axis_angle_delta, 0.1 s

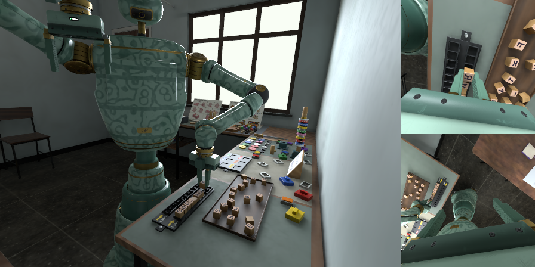R 385 -147 469, 0 0 -100, 0 -100 0, 110. L 307 218 63, -1 1 -100, 71 70 0, 21. Base. Camera 965 6 437, -93 27 -24, 27 96 4

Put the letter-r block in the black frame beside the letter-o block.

right position: 0.0 0.0 0.0
left position: -0.1 0.0 0.0; gripper: 1.3
base: 0.0 0.0 0.0
